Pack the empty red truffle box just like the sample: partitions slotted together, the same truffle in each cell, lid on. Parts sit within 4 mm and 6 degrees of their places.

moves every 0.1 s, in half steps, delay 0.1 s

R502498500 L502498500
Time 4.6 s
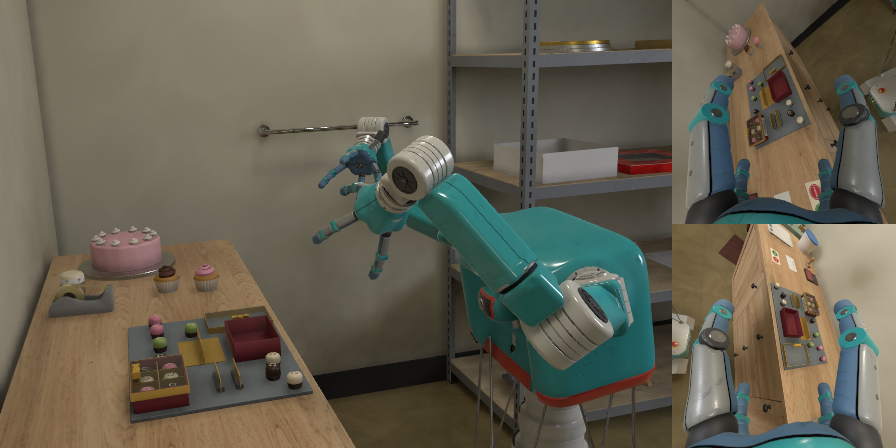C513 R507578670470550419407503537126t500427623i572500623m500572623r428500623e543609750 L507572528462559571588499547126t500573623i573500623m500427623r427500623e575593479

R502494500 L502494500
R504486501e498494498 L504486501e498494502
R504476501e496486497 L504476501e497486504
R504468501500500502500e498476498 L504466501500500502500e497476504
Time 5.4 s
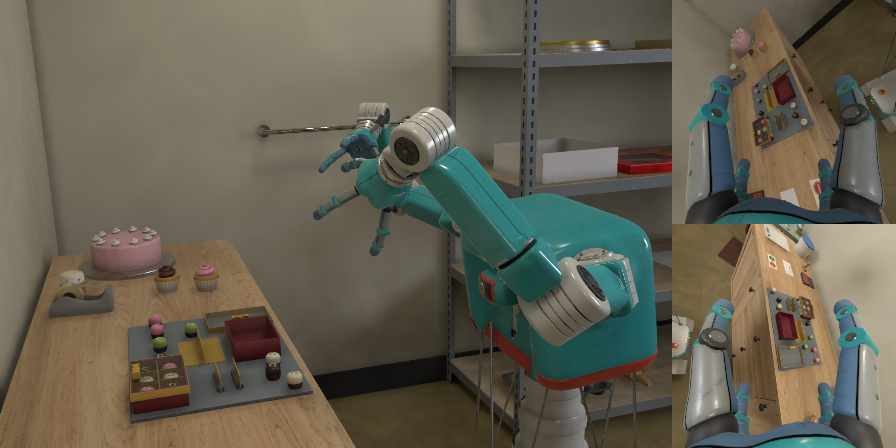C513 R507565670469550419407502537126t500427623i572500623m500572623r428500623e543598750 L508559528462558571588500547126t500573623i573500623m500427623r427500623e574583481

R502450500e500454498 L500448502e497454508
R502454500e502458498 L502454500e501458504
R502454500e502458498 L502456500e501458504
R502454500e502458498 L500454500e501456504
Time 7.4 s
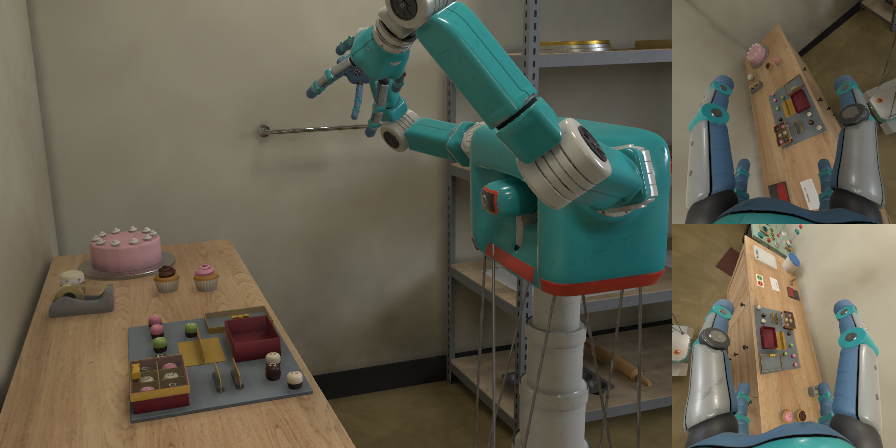C513 R507520670469550419407502537126t500427623i572500623m500572623r428500623e543553748 L507514528462559571588500547126t500573623i573500623m500427623r427500623e575538486

R502466500e498470498 L502468500e500470500
R500470500e500470500 L502470500e500470498
R500476500500500498500e502476500 L502476500e503476496
R502484500e500484500 L502484500e500486498
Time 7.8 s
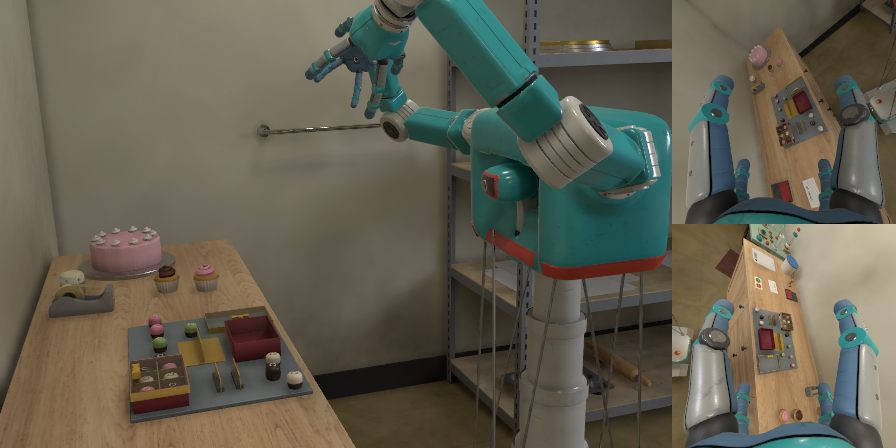C513 R506514670469550419407503537126t500427623i572500623m500572623r428500623e543547748 L507508528462559571588500547126t500573623i573500623m500427623r427500623e575531486

hold
hold
hold
L502494500
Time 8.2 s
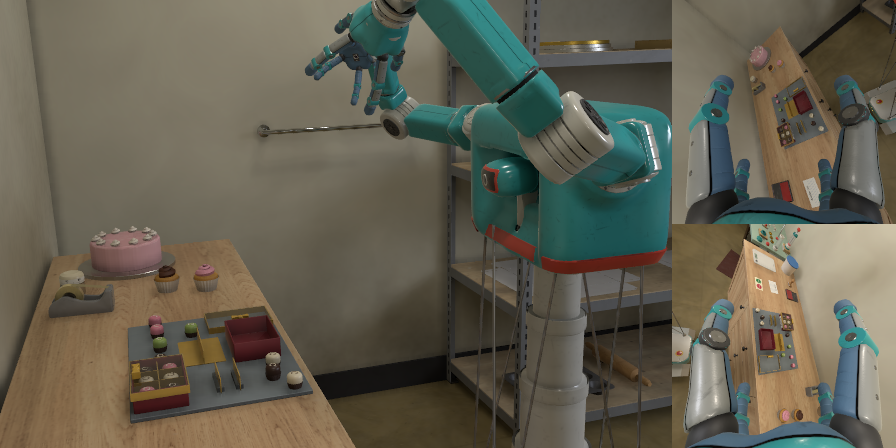C513 R506514670470550419407503537126t500427623i572500623m500572623r428500623e543546748 L507508528462559571588500547126t500573623i573500623m500427623r427500623e575531486

hold
B500500501
B502500507
B505500518
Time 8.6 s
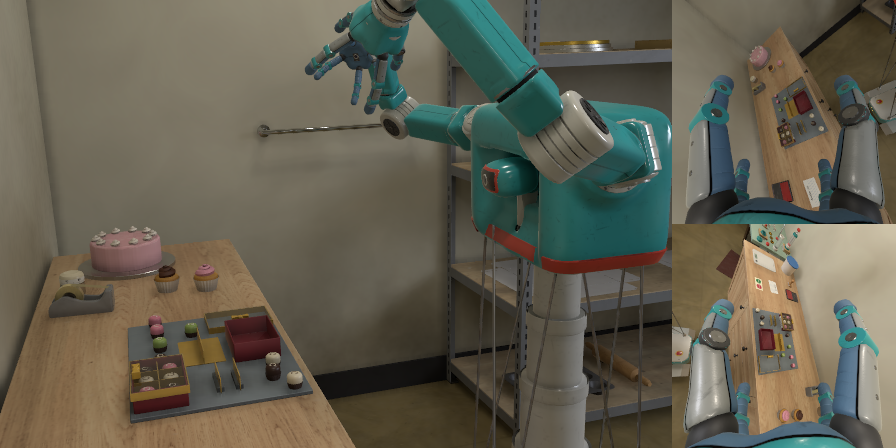C513 R506513669470550419407503536126t500427623i572500623m500572623r428500623e542546747 L507508527461559571588500548126t500573623i573500623m500427623r427500623e575531485

B509501532
R500498498 B512502543
R497498495 L501498496 B515503551
L500498498500500498500 B517504557
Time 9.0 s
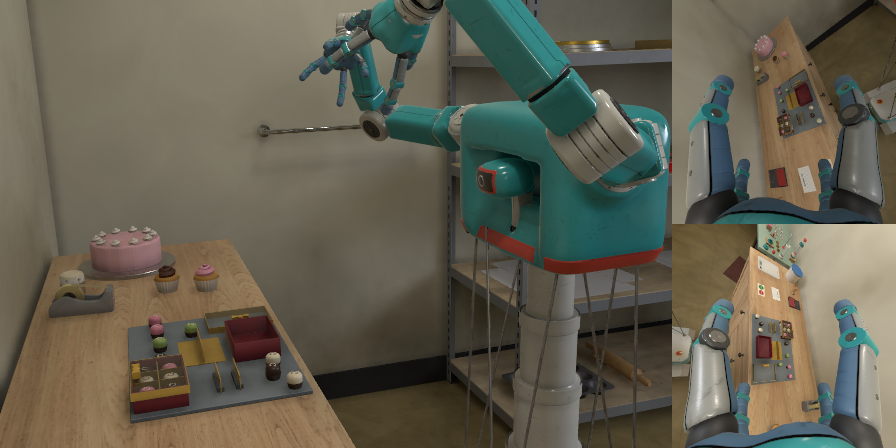C513 R495513654481550416403503524126t500427623i572500623m500572623r428500623e521546737 L515508514452559566581500559126t500573623i573500623m500427623r427500623e587531481

L501498498 B520506562
B521508561
B522510558
B522512554
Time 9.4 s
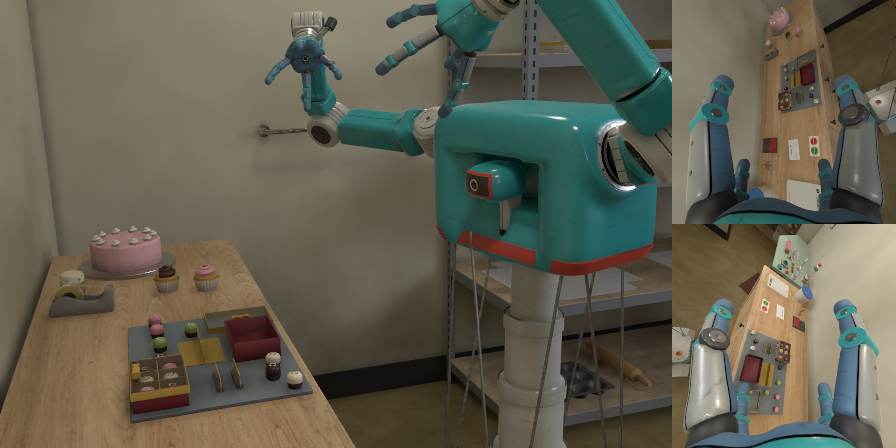C513 R480513624501550414400503500126t500427623i572500623m500572623r428500623e486546710 L533508492438559553565499576126t500573623i573500623m500427623r427500623e611531478

B522514552
B522516549
B522518545
B521520539
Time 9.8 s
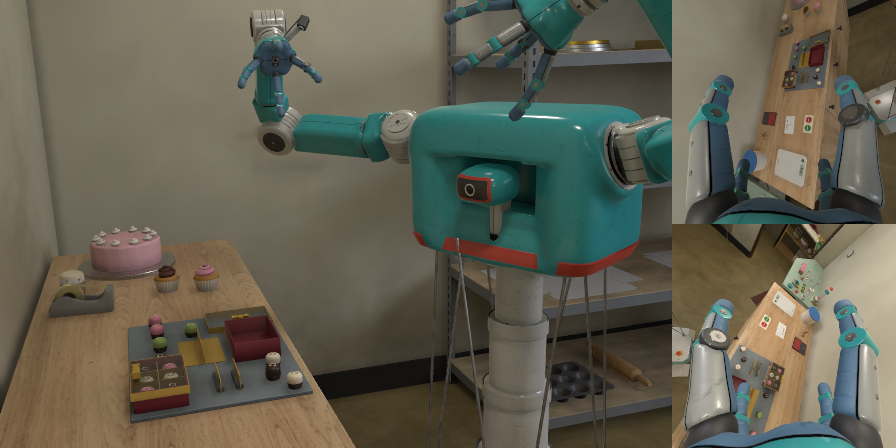C513 R472513594520550416402503479126t500427623i572500623m500572623r428500623e459546679 L552508476429559538547499588126t500573623i573500623m500427623r427500623e631531479

B518521530
B516523520
R503496503 B513524509
L499498501 B509526497
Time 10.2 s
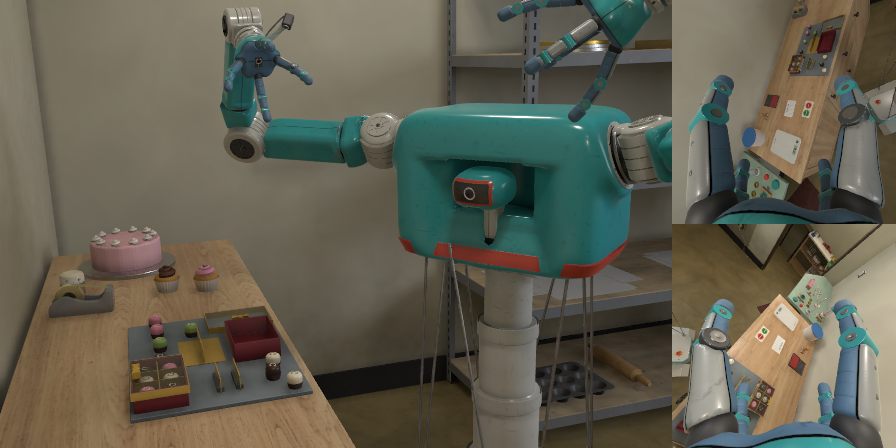C513 R470513575530550419406503467126t500427623i572500623m500572623r428500623e446546658 L563508468424559529535499594126t500573623i573500623m500427623r427500623e642531481

R502496506
hold
L502494506
hold
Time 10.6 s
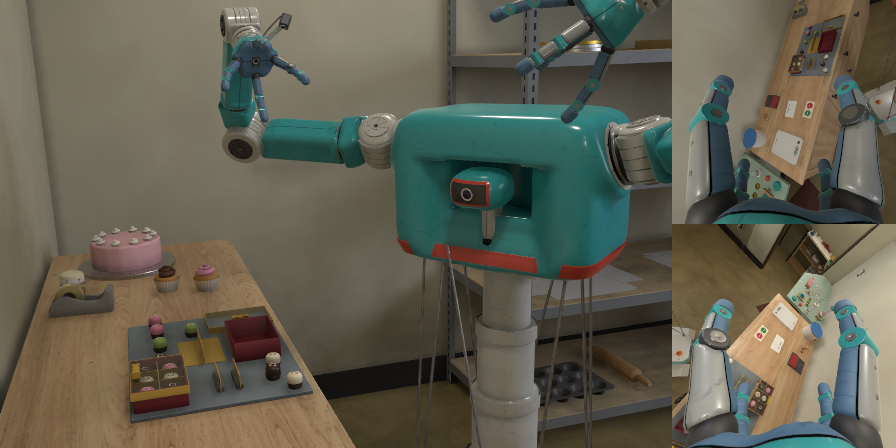C513 R469513578528550418405503469126t500427623i572500623m500572623r428500623e448546661 L560508468425559531538499593126t500573623i573500623m500427623r427500623e639531479

L501498499
hold
hold
hold
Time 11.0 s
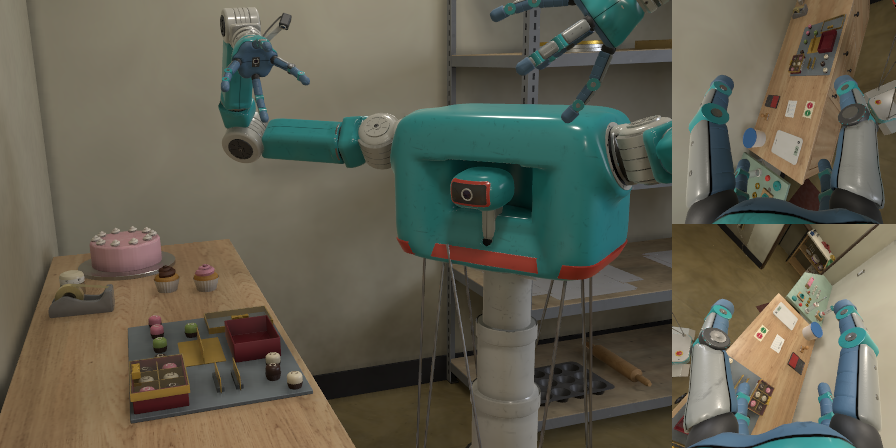C513 R469513577528550418405503469126t500427623i572500623m500572623r428500623e448546661 L560508468425559531538499593126t500573623i573500623m500427623r427500623e639531479

hold
hold
B500500500 E497501
E480508
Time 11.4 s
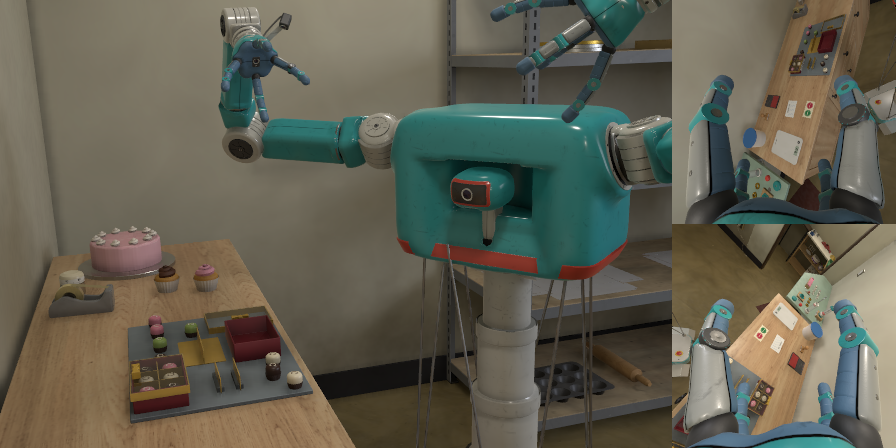C513 R469513577528550418405503469126t500427623i572500623m500572623r428500623e448546661 L560508468425559531538499593126t500573623i573500623m500427623r427500623e639531479

E451520
E417534
E389546
E372552
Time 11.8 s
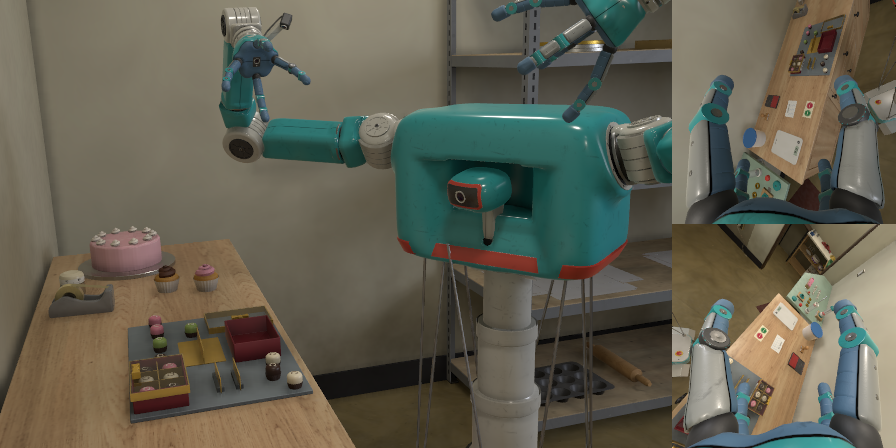C513 R469513577528550418405503469126t500427623i572500623m500572623r428500623e448546661 L560508468425559531538499593126t500573623i573500623m500427623r427500623e639531479

E370553
E384547
E413536
E449521
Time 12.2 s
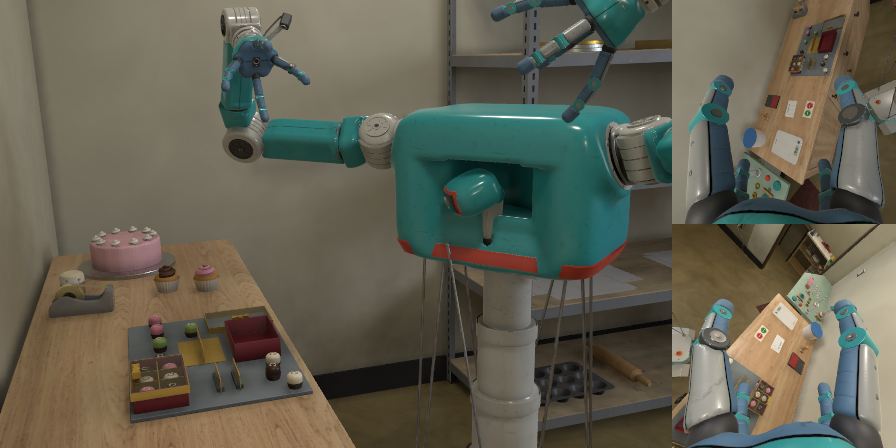C513 R469513577528550418405503469126t500427623i572500623m500572623r428500623e448546661 L560508468425559531538499593126t500573623i573500623m500427623r427500623e639531479

hold
hold
hold
hold
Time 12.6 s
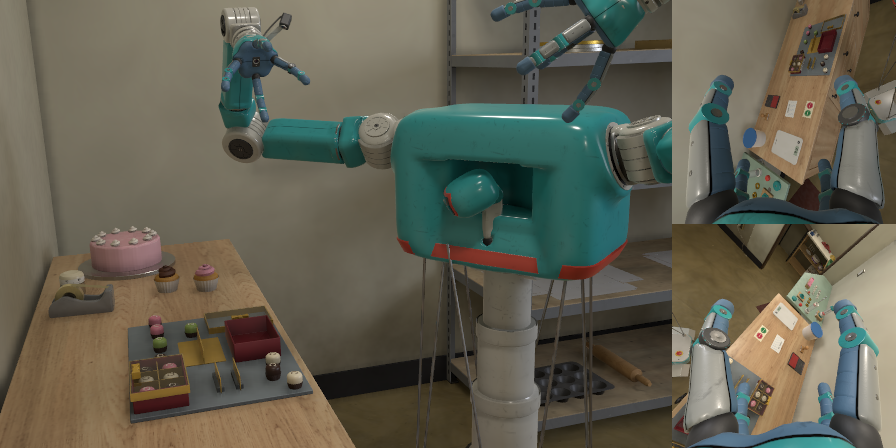C513 R469513577528550418405503469126t500427623i572500623m500572623r428500623e448546661 L560508468425559531538499593126t500573623i573500623m500427623r427500623e639531479

hold
hold
R496510504504508496500t500505500i495500500m500495500r505500500
R489526509506516494500t500512500i488500500m500488500r512500500
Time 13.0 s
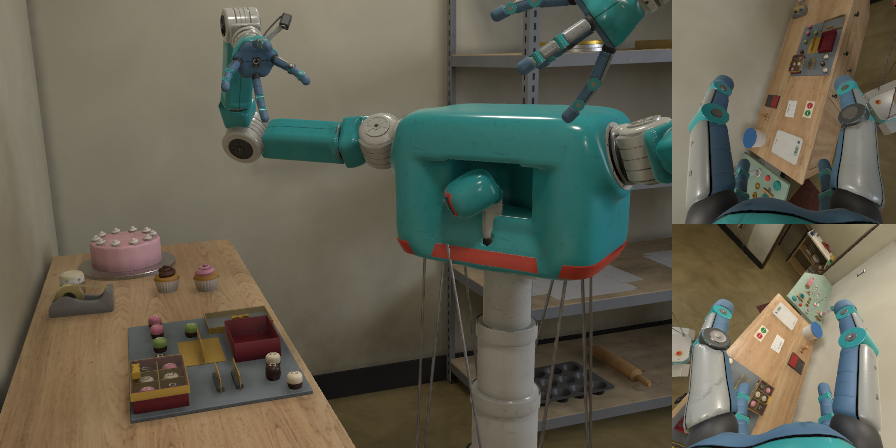C513 R469514577527551418404505471126t500428623i571500623m500571623r429500623e448546662 L560508468425559531538499593126t500573623i573500623m500427623r427500623e639531479

R483540511509522489500
R479548513511528487500t500510499i490500499m500490499r510500499
R477552514513532485500t500507499i490500499m500490499r510500499
R477554514513532485500t500506500i489500500m500489500r511500500
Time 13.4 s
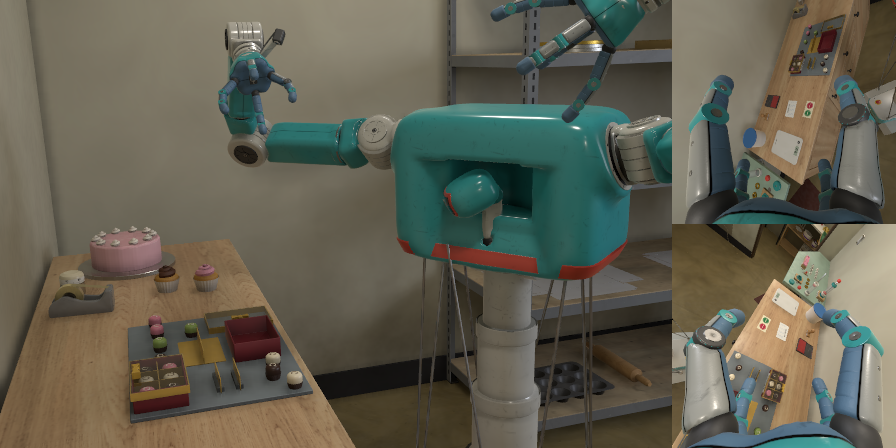C513 R464525580515555418402515492102t500442623i557500623m500557623r443500623e450551669 L560508468425559531538499593126t500573623i573500623m500427623r427500623e639531479

R477554514513532485500t500505500i488500500m500488500r512500500
R477554514513532485500t500505500i487500500m500487500r513500500
R477552514513532485500t500507500i488500500m500488500r512500500
R477554512515532485500t500508500i488500500m500488500r512500500
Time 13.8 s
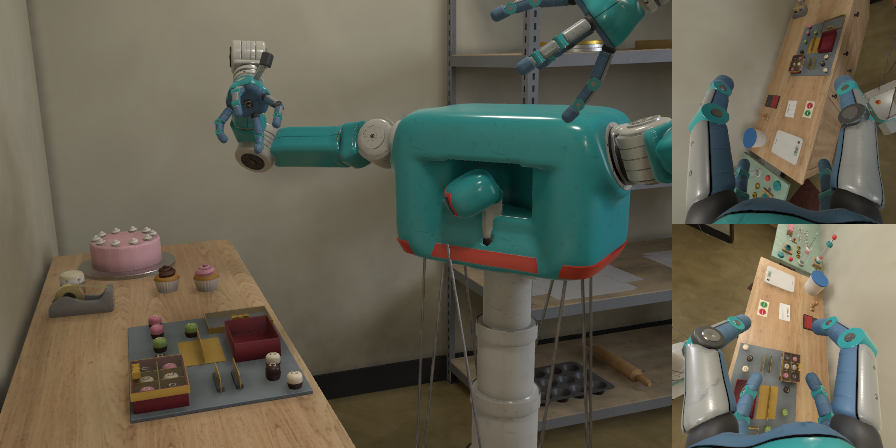C513 R458538582502562422405526518082t500449623i543500623m500543623r457500623e453555676 L560508468425559531538499593126t500573623i573500623m500427623r427500623e639531479

R477552512513532487500t500509500i488500500m500488500r512500500
R477554514513532487500t500509500i488500500m500488500r512500500
R479554513513530485500t500511500i488500500m500488500r512500500
R477554512513532485500t500512500i488500500m500488500r512500500
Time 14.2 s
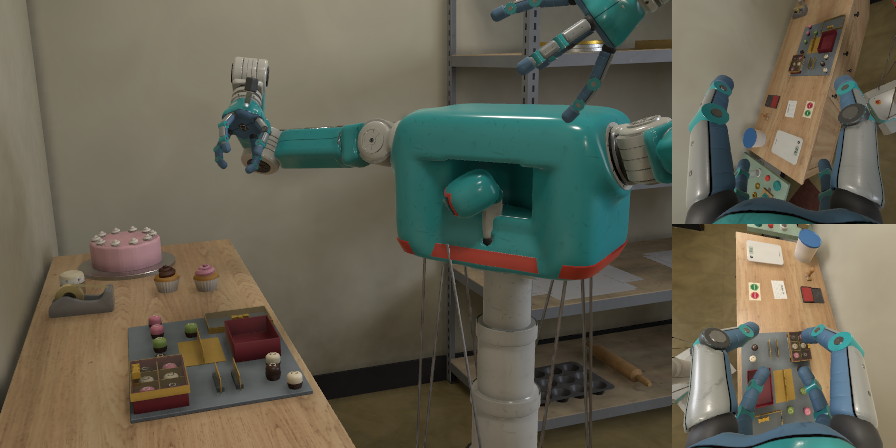C513 R452550585492570429416533543057t500460623i530500623m500530623r470500623e455557680 L560508468425559531538499593126t500573623i573500623m500427623r427500623e639531479

R477554512513532485500t500512500i488500500m500488500r512500500
R477552512513532485500t500512500i492500500m500492500r508500500
R477552514513532485500t500512500i494500500m500494500r506500500
R477552512513530485500t500512500i496500500m500496500r504500500
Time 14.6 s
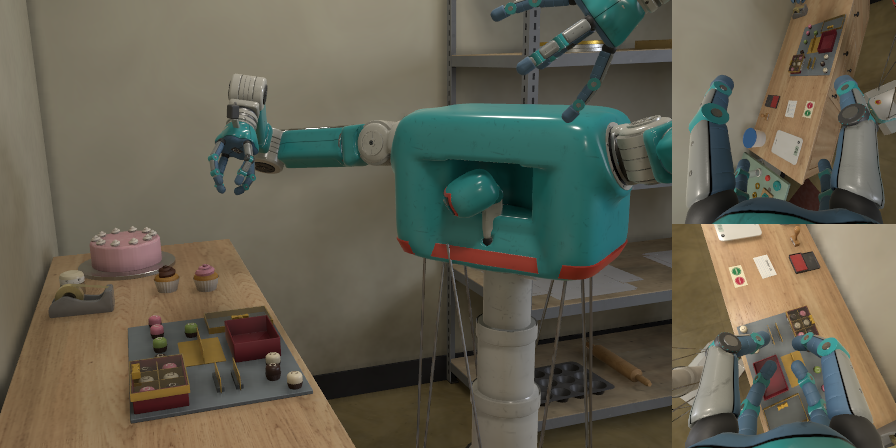C513 R447563587484578439433537565032t500474623i520500623m500520623r480500623e457557682 L560508468425559531538499593126t500573623i573500623m500427623r427500623e639531479

R475554512515532485500t500503499i493500498m500493498r507500498
R475554512513532487500t500511495i480500490m500480490r520500490
R477552512513532487500t500502500i497500499m500497499r503500499
R477554512513532485500t500510496i489500494m500489494r511500494
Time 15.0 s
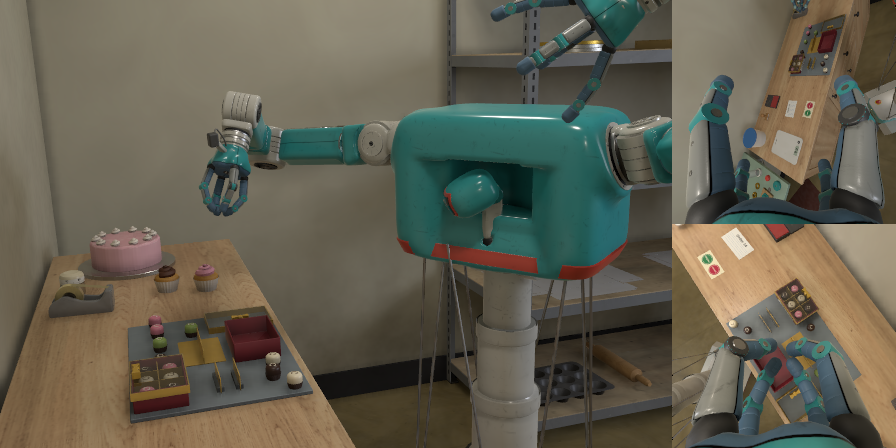C513 R441575590480586452456535582010t500485621i508500619m500508619r492500619e457555683 L560508468425559531538499593126t500573623i573500623m500427623r427500623e639531479

R477554512513532485500t500497502i509500504m500509504r491500504
R477552512513530485500t500498502
R477552512513530485500
R479554509513532487500
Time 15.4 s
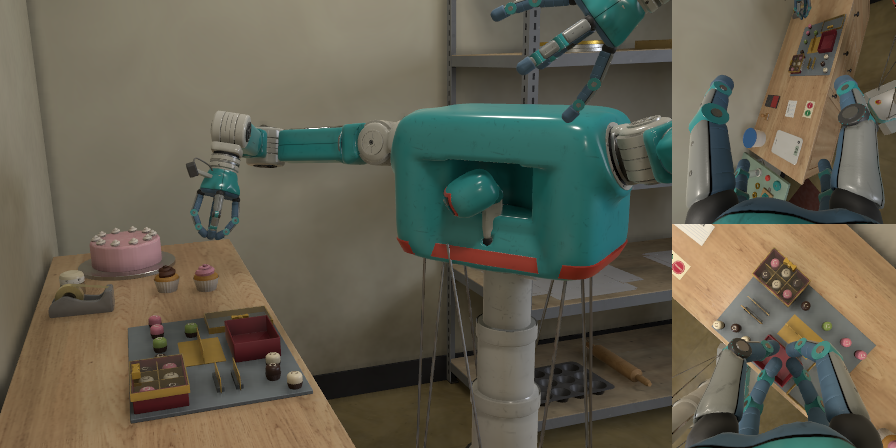C513 R435588593481592466481530593019t500483623i515500622m500515622r485500622e455556680 L560508468425559531538499593126t500573623i573500623m500427623r427500623e639531479

R479554509513532487500
R479554509513530485500
R479554509513530485500
R479554509513532487500
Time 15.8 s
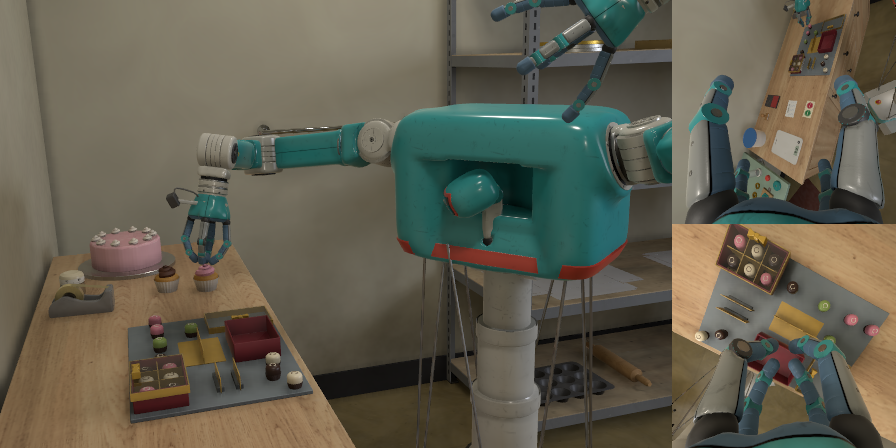C513 R430601595485597480507521597021t500483623i516500623m500517623r484500623e454561675 L560508468425559531538499593126t500573623i573500623m500427623r427500623e639531479

R481556509513532487500e496540474
R484556507513530485500
R488560507513530485500
R492560505513532487500
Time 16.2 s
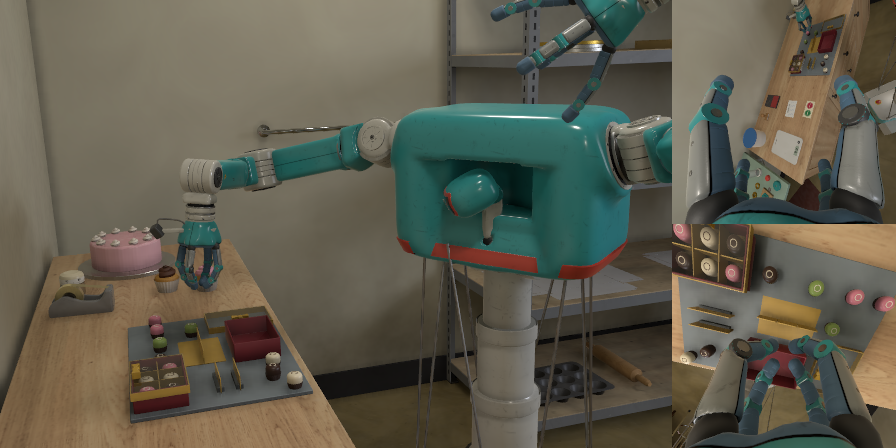C513 R426614597493599492532509594021t500483623i516500623m500517623r484500623e453569669 L560508468425559531538499593126t500573623i573500623m500427623r427500623e639531479

R496558502511528489500
R500554500509522489500
R502544500506514494500
R502530500
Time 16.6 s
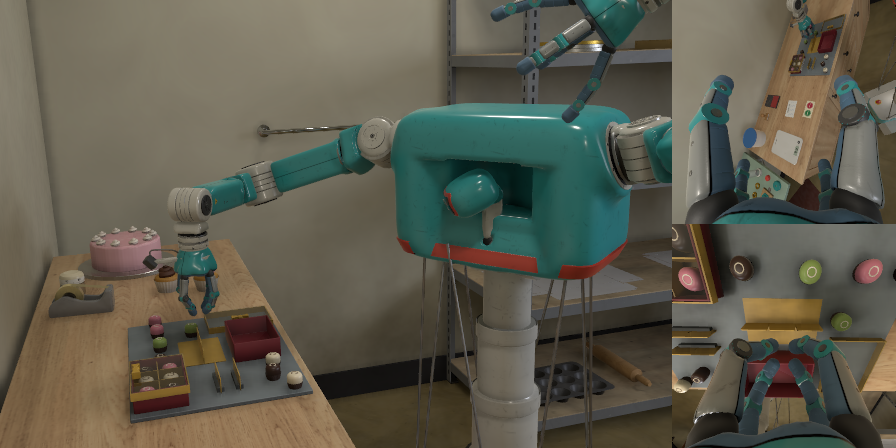C513 R426627597500600500549500587021t500483623i516500623m500517623r484500623e453575664 L560508468425559531538499593126t500573623i573500623m500427623r427500623e639531479

R502514502
R500502502
hold
hold
